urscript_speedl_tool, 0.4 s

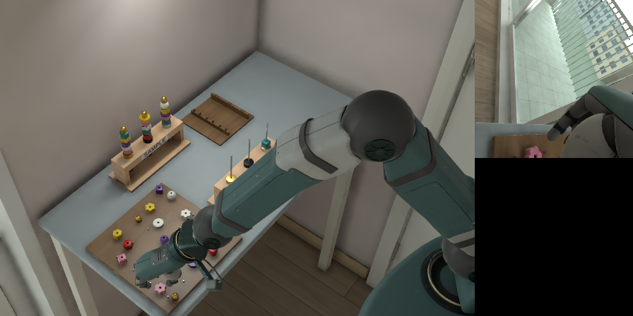R -143 1042 602, -2 98 18, -99 0 -13, 16, tips 15 25 125, 15 68 126, 7 43 74. Base. Camera 1090, 1 74 67, 100 -2 0

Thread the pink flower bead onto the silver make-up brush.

speedl(in_tool([0.007, -0.005, 0.020, -0.12, -0.35, -0.42]), a=5)
rq_move(214)
set_thumb([0.000, 0.000, 0.000])
set_index([0.000, 0.000, 0.000])
set_middle([0.000, 0.000, 0.000])
set_base([0.000, 0.000, 0.000])
